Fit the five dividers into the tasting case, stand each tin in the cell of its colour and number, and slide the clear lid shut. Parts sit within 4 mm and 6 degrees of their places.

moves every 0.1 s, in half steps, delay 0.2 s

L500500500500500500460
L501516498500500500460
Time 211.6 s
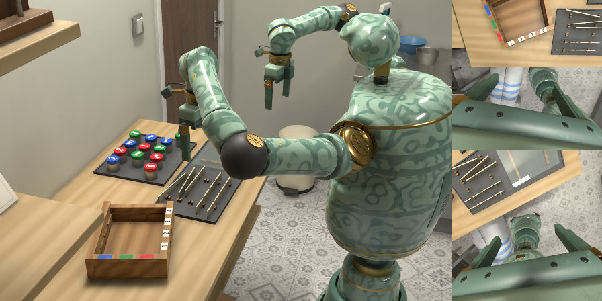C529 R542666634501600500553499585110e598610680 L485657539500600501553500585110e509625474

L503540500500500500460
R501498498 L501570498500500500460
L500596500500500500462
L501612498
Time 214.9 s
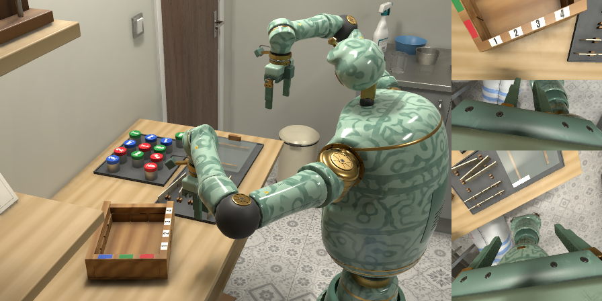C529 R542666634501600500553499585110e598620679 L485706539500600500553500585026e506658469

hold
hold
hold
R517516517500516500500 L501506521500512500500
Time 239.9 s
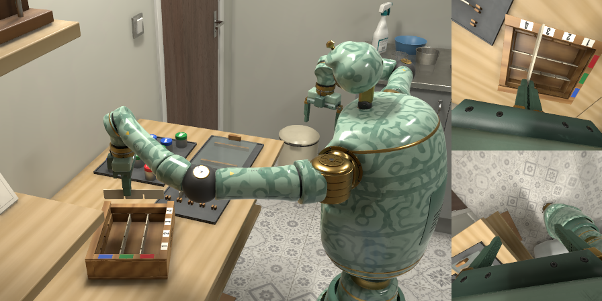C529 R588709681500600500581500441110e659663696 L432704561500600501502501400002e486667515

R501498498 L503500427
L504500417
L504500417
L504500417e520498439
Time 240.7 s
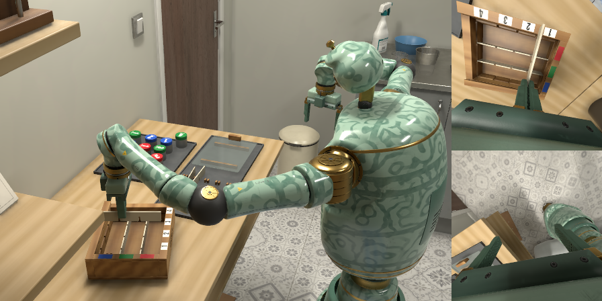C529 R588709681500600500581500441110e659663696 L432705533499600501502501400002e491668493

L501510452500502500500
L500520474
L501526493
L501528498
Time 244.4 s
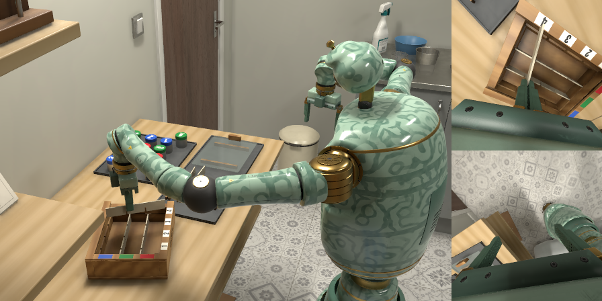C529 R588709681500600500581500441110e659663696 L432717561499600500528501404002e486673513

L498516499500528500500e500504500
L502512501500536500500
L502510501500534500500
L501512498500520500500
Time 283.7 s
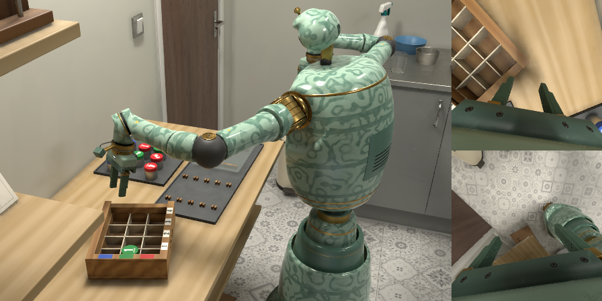C529 R591709765500600500572500430110e663664770 L417720590482598488450501587053e488669557

L475504614501590490500
L475504614499590489500
L475504612496590489500
L475504612495590491500
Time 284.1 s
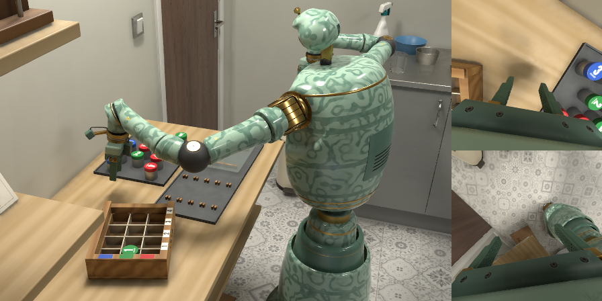C529 R591709765500600500572500430110e663664770 L411721616487599502516500599053e477682575

L476504607494586492500
L476502600494580495500
L483502577494564498500
L489502551494544501500
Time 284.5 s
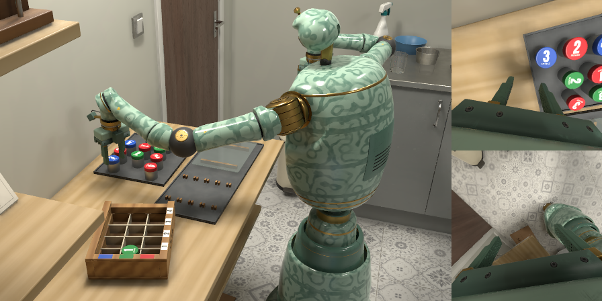C529 R591709765500600500572500430110e663664770 L406722638496600505570499572053e469684604

L492500522497522500500
hold
hold
hold
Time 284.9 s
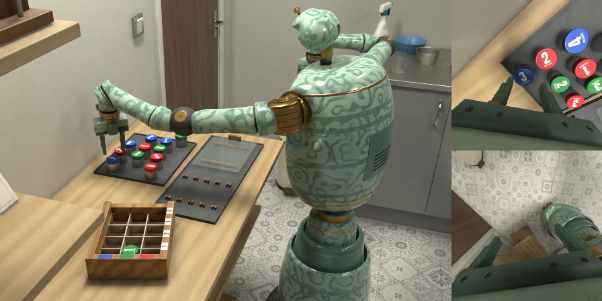C529 R591709765500600500572500430110e663664770 L403722654500600501594499535053e468677622

hold
hold
L498500499
hold
hold
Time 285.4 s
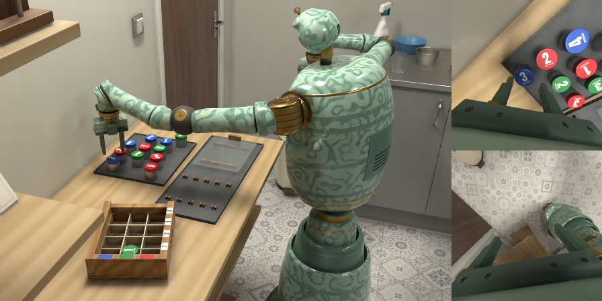C529 R591709765500600500572500430110e663664770 L403722653500600501594500535053e468677622

hold
L498514496
L497530495500498500500
L497534497
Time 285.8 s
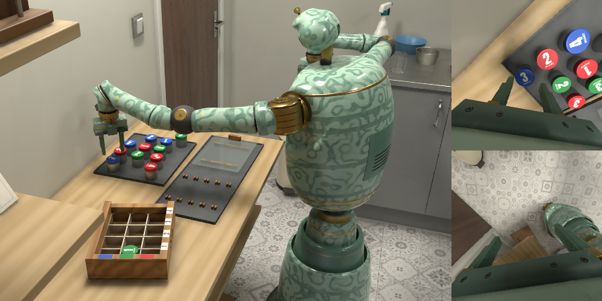C529 R591709765500600500572500430110e663664770 L403723653500600501594500535053e468676623

L498532499
L501522498
L501510498502500501460
L498504499502500501460
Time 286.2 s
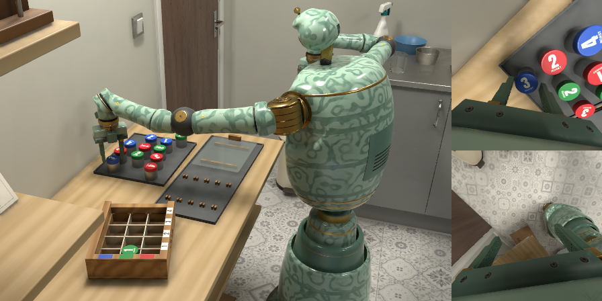C529 R591709765500600500572500430110e663664770 L402730653500600501593500536053e469678624

L500500500500500500460
L500500500500500500490
L500498500500500500490
L501486498499500502490
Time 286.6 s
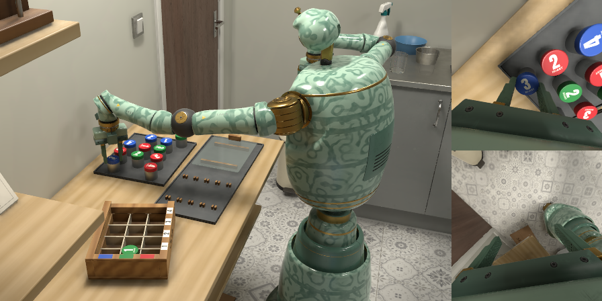C529 R591709765500600500572500430110e663664770 L402731653500600501593500536042e469679623

L501466498
L501442498
L501424496
L507430470500496500500
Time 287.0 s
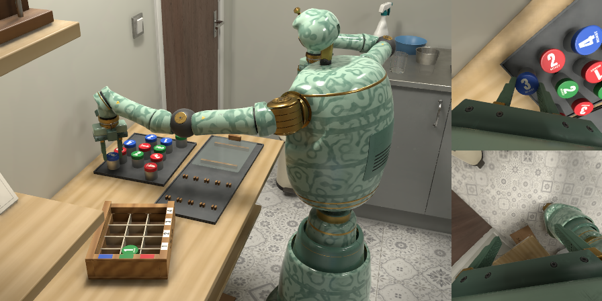C529 R591709765500600500572500430110e663664770 L402726653499600501593501536042e468679622

L514448439500490500500e494504430
L519474409501486498500e499518401
L524492390501484498500
L526502384501482498500
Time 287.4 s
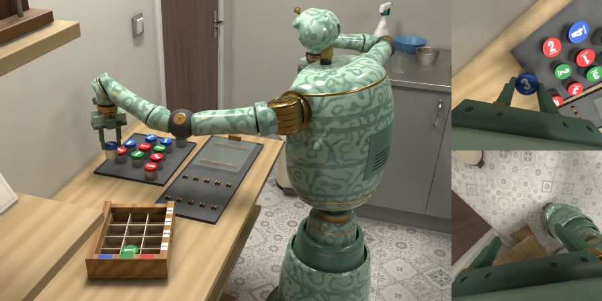C529 R591709765500600500572500430110e663664770 L404712644498600501591501541042e467676615

L526502384500482497500
L526500384500482497500
L527500387500482500500
L527500387500482500500
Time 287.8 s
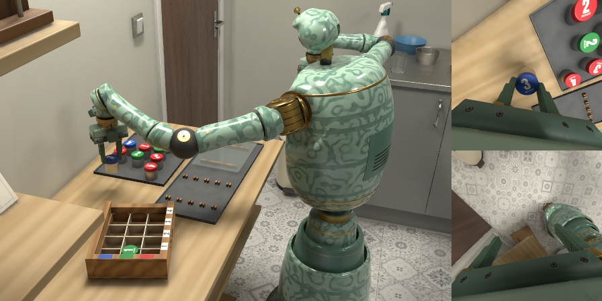C529 R591709765500600500572500430110e663664770 L409712619499600501585500552042e470680590

L526500384501484498500
L526500384501484498500
L525498386500482500500
L525498388498482499500
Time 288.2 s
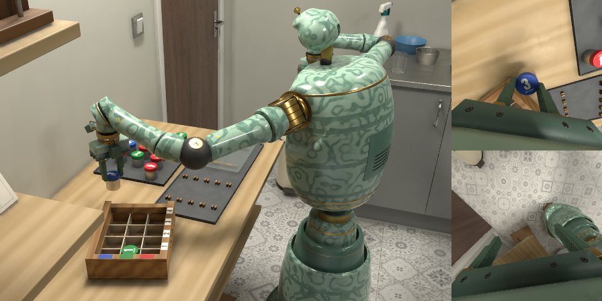C529 R591709765500600500572500430110e663664770 L414713593499600502578500563042e479677569

L525498388500482500500
L526498391500484500500
L525496398500484500500
L518498422500488500500
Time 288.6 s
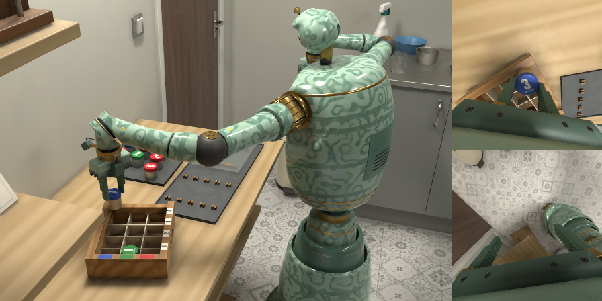C529 R591709765500600500572500430110e663664770 L419713569499600501568500573042e490665555

L512500448500492500500
L505500475
L502498491
hold
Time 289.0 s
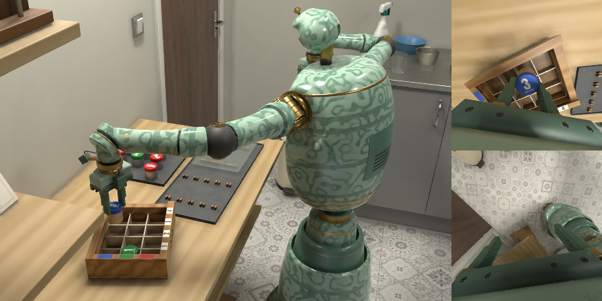C529 R591709765500600500572500430110e663664770 L422713553499600501563500578042e496657551

hold
L500516503
L499534504498500499500
L500544503
L500548500
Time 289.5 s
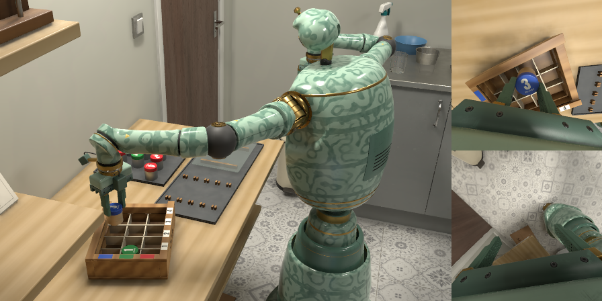C529 R591709765500600500572500430110e663664770 L422714553499600501562500578042e496657551

L500548500
L500542500
L500530500
L501516498500500500510
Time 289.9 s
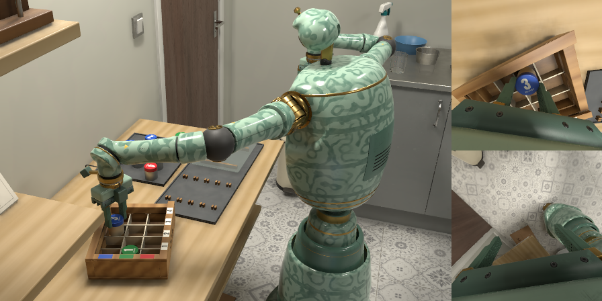C529 R591709765500600500572500430110e663664770 L422724553499600501563500578042e495659551

L503506500500500500505
L502498501
L500484500
L500470500
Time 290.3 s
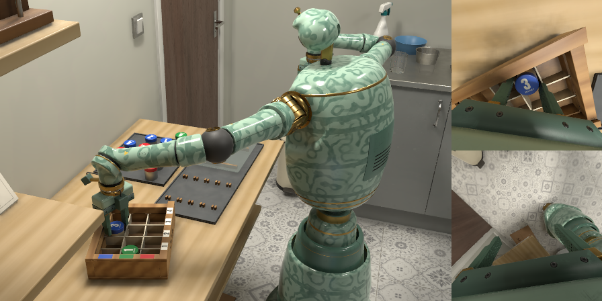C529 R591709765500600500572500430110e663664770 L422730553499600500563500578047e494660551

L500460500
L503454505500498500506
L506462534500486500500
L510474566500474500500
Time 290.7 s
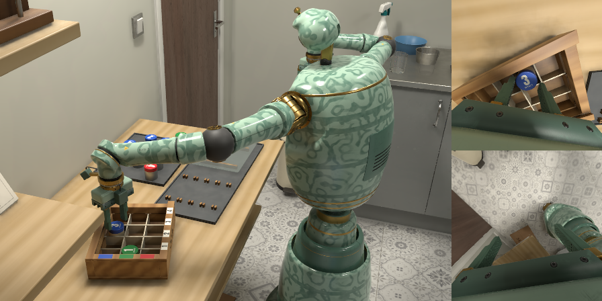C529 R591709765500600500572500430110e663664770 L422724554499600500563500578047e495659551

L515488591500466500500
L518500606500460500500
L520506610501458498500
L519508612501456498500
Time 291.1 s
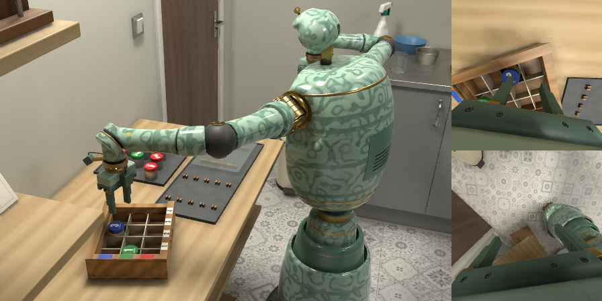C529 R591709765500600500572500430110e663664770 L425718567499600500548500588053e496656551

L517508613500456500500
L517508613502458501500
L519508612502458501500e466578534
L519506612500456500500e459574549
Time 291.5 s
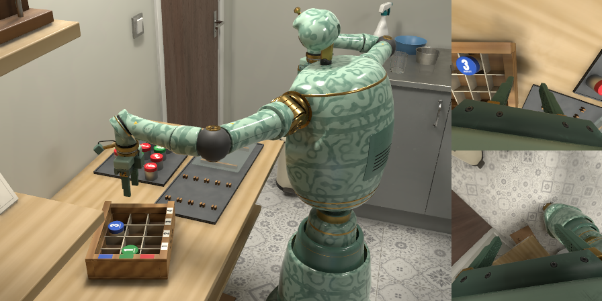C529 R591709765500600500572500430110e663664770 L429719591500600500517500599053e491662554

L517506613500456500500e459564559
L519506615502456501500e462554565
L520506610502458501500
L518504601502460501500
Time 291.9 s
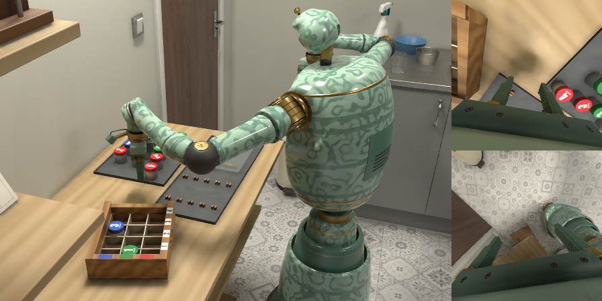C529 R591709765500600500572500430110e663664770 L433721616500600500485500599053e483678564

L514504580502468501500
L511502553501478498500
L505500525501488498500
L502500507
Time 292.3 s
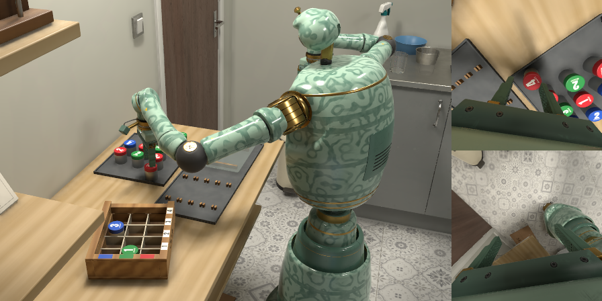C529 R591709765500600500572500430110e663663770 L437722636499600500459499591053e476684578

hold
hold
L499514494502500501500
L498530493
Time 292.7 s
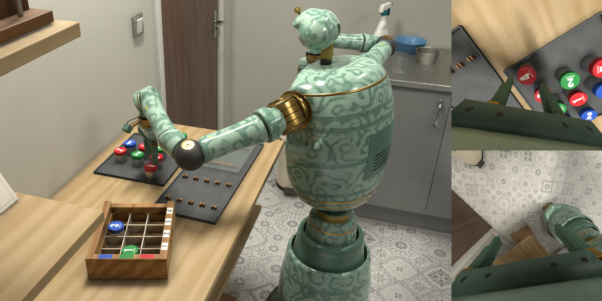C529 R591709765500600500572500430110e663663770 L438722641500600501453499588053e475684581

L499536494
L500534497
L500524500
L500512500500500500460
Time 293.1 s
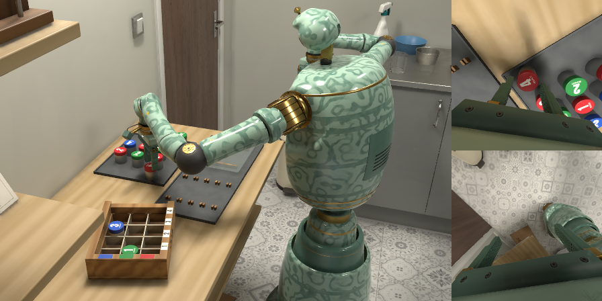C529 R591709765500600500572500430110e663663770 L438728640499600501452499588053e476687579

L501502498500500500460
L501500498500500500460
L500500500500500500490
L500498500500500500490
L500484500500500500490
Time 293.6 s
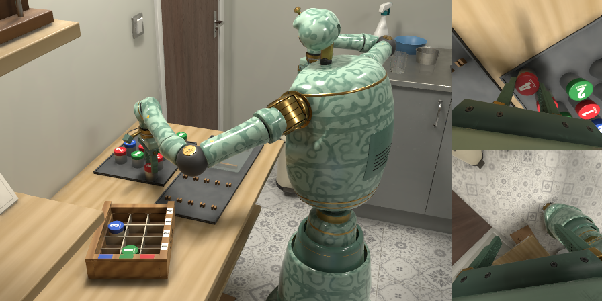C529 R591709765500600500572500430110e663663770 L438731640500600501452499588043e477688579

L500466500
L503442500
L502424494500504500500
L503428474500528500500
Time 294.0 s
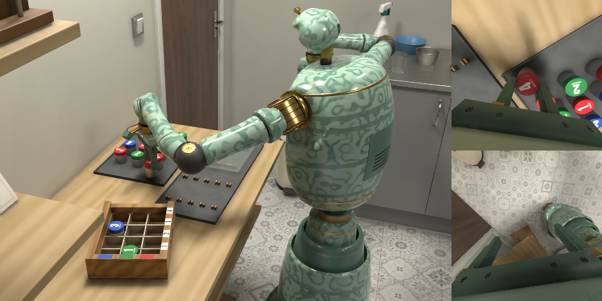C529 R591709765500600500572500430110e663663770 L438726640500600501453499588043e476687580

L507444448500558500500e512476463
L511470424500582497500e526490446
L515492411497596497500
L516500409498600499500
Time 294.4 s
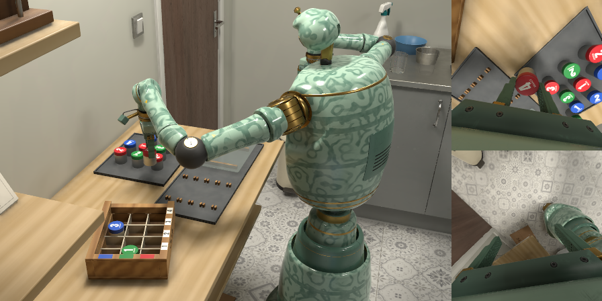C529 R591709765500600500572500430110e663664770 L439712633499600502481498598043e476680575

L516500412498596499500
L514500418498590499500
L511498424498584499500
L510498425498586499500
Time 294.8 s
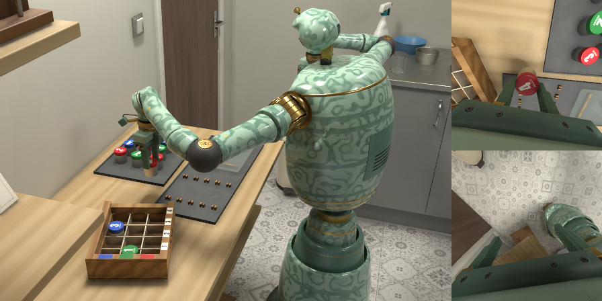C529 R591709765500600500572500430110e663664770 L442712613500600501552499585043e486673560

L512498417500594500500
L514498408501602498500
L515500403501606498500e559476466
L515500403500606500500e559492466
